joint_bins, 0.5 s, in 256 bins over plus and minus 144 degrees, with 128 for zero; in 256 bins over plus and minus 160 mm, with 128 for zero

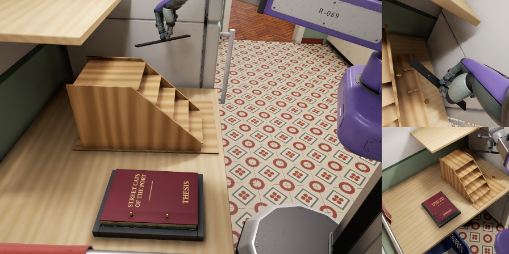R joints -1 99 87 -13 -71 29, 701 -8 257, -8 7 -99, 89 -44 -10, 5, tips 15 39 120, 23 56 121, 6 61 123, -8 29 64, -17 31 57. Torso joints 699. Base. Camera 288 774 576, 29 -73 -62, -92 -40 4

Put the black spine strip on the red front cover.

122 133 87 137 127 109 0 128 128 128 128 128 128 128 128 128 128 128 128 128 128 128 128 128 128 128
